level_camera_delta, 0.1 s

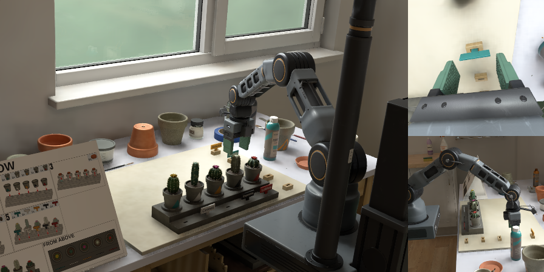R 164 775 1968, -2 100 2, 75 0 66, 65. Base. Camera 846, 2 35 94, 100 -7 0

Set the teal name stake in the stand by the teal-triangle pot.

R498513501 B500500500
